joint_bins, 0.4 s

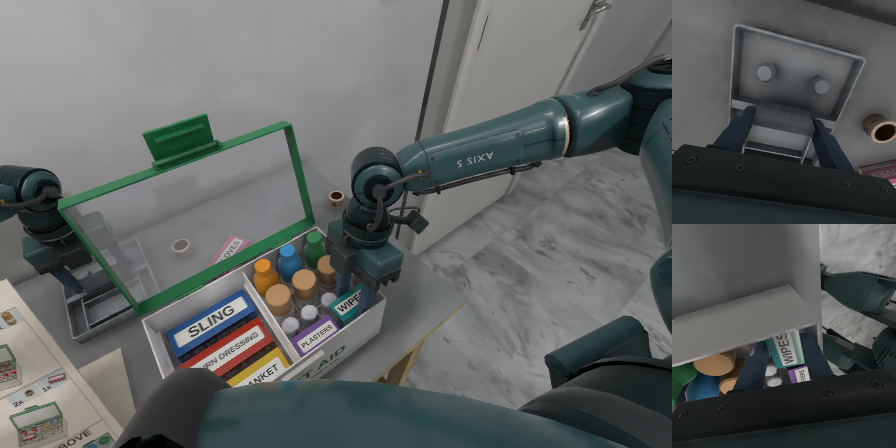R joints 90 51 -110 120 -85 66 141, 332 -153 101, -19 20 -96, -96 -25 14, 41. L joints 86 28 -112 59 -82 67 -135, 583 240 49, 0 2 -100, 24 -97 -2, 70. Torso joints 425. Base. Head -22 47. Camera 103 -30 553, 63 -26 -73, -38 -92 0

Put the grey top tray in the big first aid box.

131 129 130 130 131 131 129 96 133 131 129 133 128 132 130 150 128 128 128 128 128 128
